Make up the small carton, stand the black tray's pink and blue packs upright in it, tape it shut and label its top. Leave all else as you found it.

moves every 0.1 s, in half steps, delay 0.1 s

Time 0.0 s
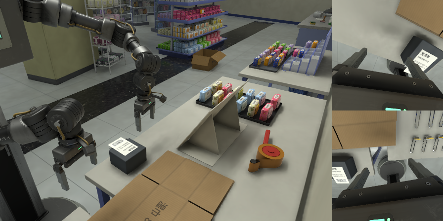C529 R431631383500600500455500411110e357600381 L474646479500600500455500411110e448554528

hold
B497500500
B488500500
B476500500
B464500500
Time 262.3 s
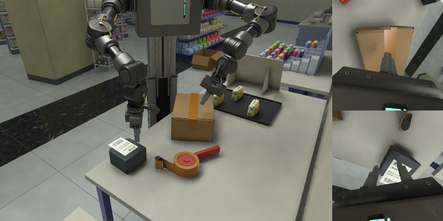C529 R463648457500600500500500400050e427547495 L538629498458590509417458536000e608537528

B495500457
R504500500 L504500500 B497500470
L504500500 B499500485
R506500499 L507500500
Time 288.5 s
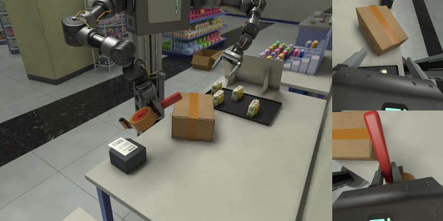C529 R496622471555584501508496400022e407544496 L575613562441569459433486573110e640537644

R581444467505516431500 L428494455539456469500e465466332
R577444469504516430500 L422490457538456467500
R574448468504516430500 L421490459538456467500
R576450470505516431500 L423492458538454467500
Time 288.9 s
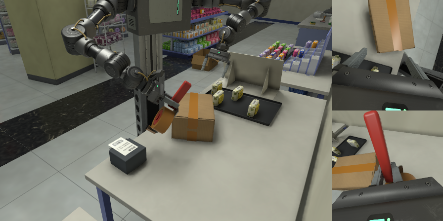C529 R514611464590544496495500400022e403558502 L558612553473591468410488541110e628527602

R579458472506516433500 L425494459537456468500
R586478483506514440500 L419500456531464474500
R580502493504512453500 L418506459522474482500
R557512505501508471500 L438512472513484490500e401498434
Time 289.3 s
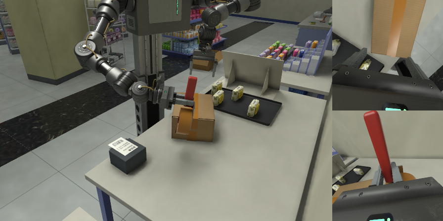C529 R528607460599509489488507401022e411571507 L544612544494598483402498518110e605519575

R526512508 L472510489e455502473
R505504509 L494506499e486502492
L499502503
hold
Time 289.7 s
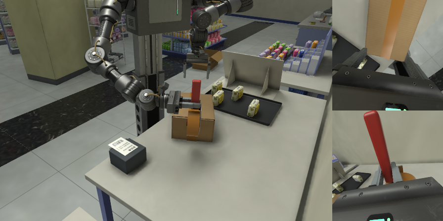C529 R533609461599501486486508401022e420580510 L538613542498599487401500513110e592519567

hold
R500498500
R500498504 L501520502
R502500511 L499558503
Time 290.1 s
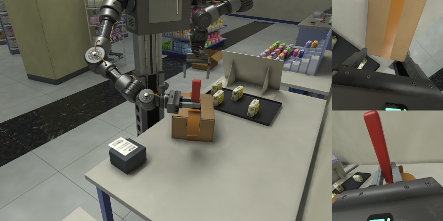C529 R533609461599501486486508401022e420579510 L538614542498599487401500513110e592519567

R502502518499500498500 L500586504500500500487
R503502520 L499592503
R500502519 L501582502498500501467e492558502
R500502519 L498568501e492546502
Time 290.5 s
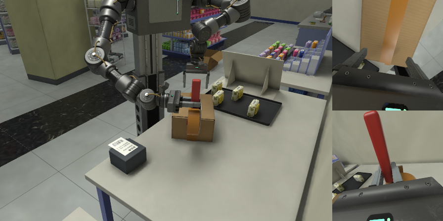C529 R533610464599500486486508401022e419580512 L538630542498599487401500513102e591531567

R501502521 L498552501500500500466e492538502
R501502521 L498538501
R501502521 L499530503499500498489
R504500521e494500501 L499524503
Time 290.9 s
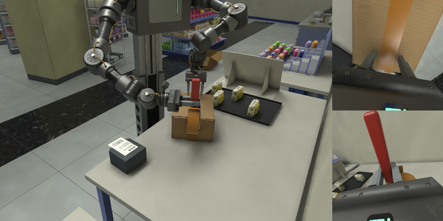C529 R533611468599500486486508401022e417582513 L538640542498599487401500513056e590539567

R504498521e494498499 L499516503
R504496521 L501508502
R501500516502498499500
R502500511
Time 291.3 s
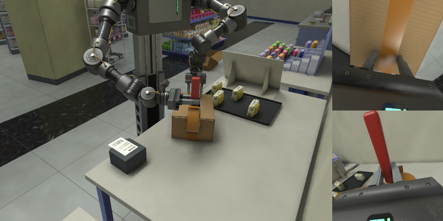C529 R534611471599500486486506401022e416582513 L538642542498599486401500513055e589542567

hold
hold
R502474508 L501508502500500500500
R502450508
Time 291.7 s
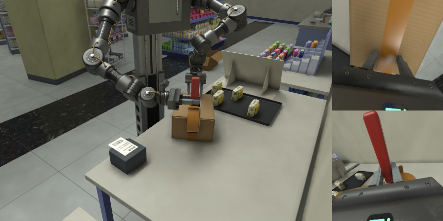C529 R534611472599500486486506401022e416582513 L538642542498599486401500513055e589542567

R504434510504498500500
R503438512502498499500
R504444514499498498500
R505452516497498499500
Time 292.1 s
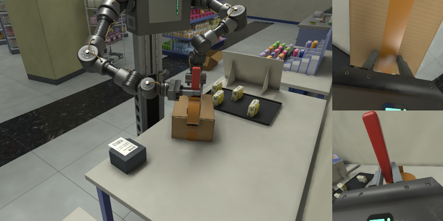C529 R534600473599500486486504401022e412578511 L538642542498599487401500513055e589542567

R505462520496498500500
R505472527496500500500
R506486536493500500500
R509494549493498500500
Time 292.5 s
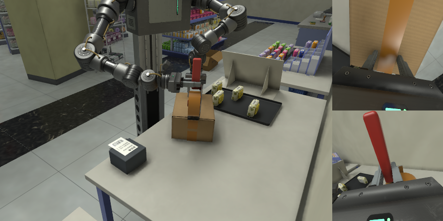C529 R534592478599500486486497401022e408575510 L538642542498599486401500513055e589542567

R512502573491498501500
R514508588492498502500
R509508565492500502500e496512512
R505508527
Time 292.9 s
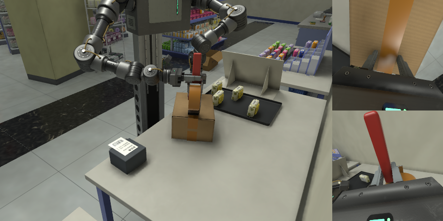C529 R536591492599500487487491401022e407578513 L538642542498599486401500513055e589542568

hold
hold
hold
L501484502500500500460
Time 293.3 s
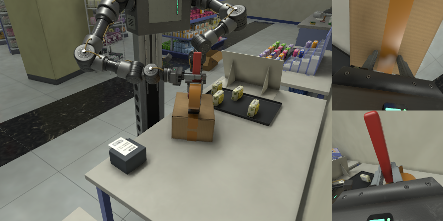C529 R536591492599500487487491401022e407578513 L538642542498599486401500513055e589542568

L504464500501500502460
R500508500 L515464491503500512460
L530482484507500524460
L540496480509500530472
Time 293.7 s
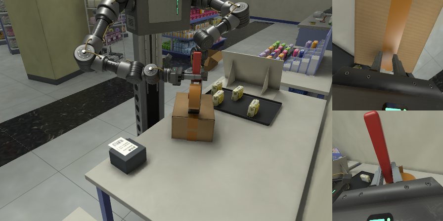C529 R536591492599499487487491401022e407578513 L541637541491599489401492513015e596538571

L542498477509502530500
L540500478507502531500
L538498477508500533500
L539498479510500531500
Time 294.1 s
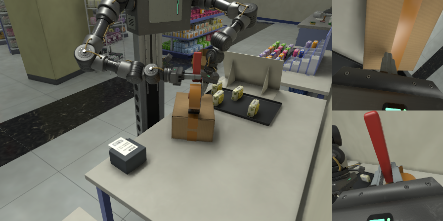C529 R537591492599499487487491401022e407578513 L548637537473596494404474513000e605540577

L539500479508500528500
L527516486504500518500e507510507
L513534494e496518500
L503536498
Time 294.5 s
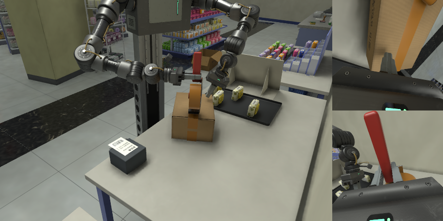C529 R537591492599500487487491401022e407578513 L554638534457590498410458512000e609542582

R500508507498500501500 L500528500
R505508542489500502500
R511510580483500503500
R516512603479500504500
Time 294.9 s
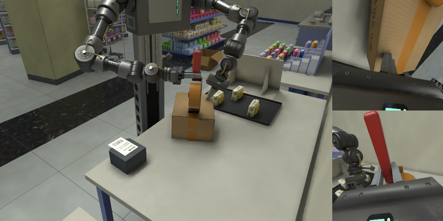C529 R537591500599499486486485402022e407580514 L554642534457590498410458512000e608545582

R518514609479500504500
R516514610477498505500e514540531
R516516610479498504500e519542535
R517516607479498504500
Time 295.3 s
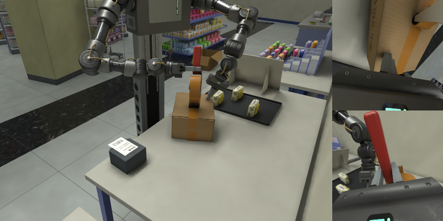C529 R540592518599499487487470406022e408586519 L554642534457590498410458512000e608545582

R518518609480500505500
R517522607480500505500
R517524607480500503500
R516526610479498504500
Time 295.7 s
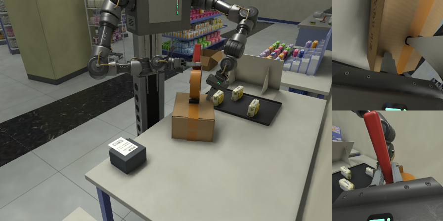C529 R543594539599499486488454412022e413595528 L554642534457590498410458512000e608545582

R516528610482498504500
R518526609482498504500e530548580
R518524609482500504500e531544584
R518524609482500504500e529542590
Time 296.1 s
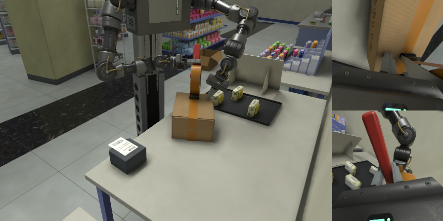C529 R546597560599499487489439422022e419606543 L554642534457590498410458512000e608545582

R515522605482500504500e526536592
R515522601482500504500
R514522595483498503500
R512526584483498503500
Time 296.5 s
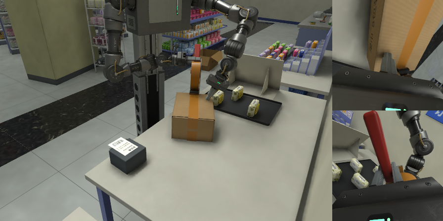C529 R548601581599499486490427433022e424613561 L554642534457590498410458512000e608545582

R510530569482500504500
R507538545482500504500
R505542520479500504500
R502542499485500502500
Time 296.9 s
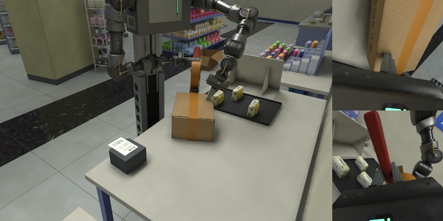C529 R550608594599500487492418443022e426616573 L554642534457590498410457512000e608545582

R500536488491500501500
R499542487494500501500
R500552488e502500487
R499558491
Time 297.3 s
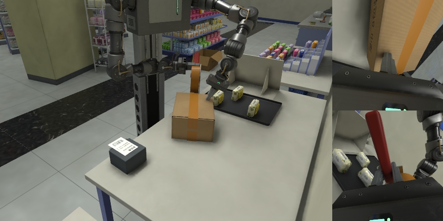C529 R550618593599500487493417445022e426615573 L554642534457590498410457512000e608545582

R499556491
R499538491
hold
hold
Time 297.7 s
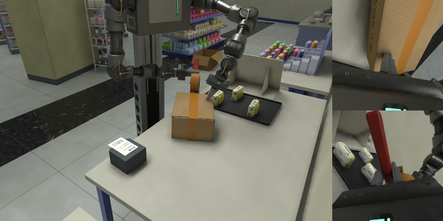C529 R550626593599500487493417445022e426616573 L554642534457590498410457512000e608545582

hold
L506484499
L514460503498500501500
R500498493 L529458532488494507500
L537474569479488515500
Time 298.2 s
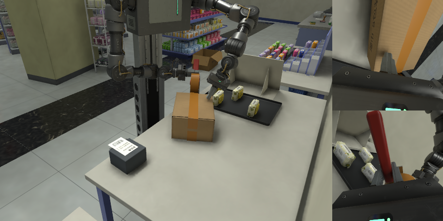C529 R550626593599500487493417445023e426616573 L555638534457590497410457512000e610542583

L544486590473482521500
L543486589471482522500e588518655
L527490556481488514500e551508602
Le519504542
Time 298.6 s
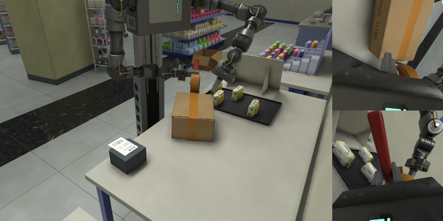C529 R550626593599500487493416446023e426616573 L564634548448582478415449511000e629545609

L496500498
hold
hold
hold
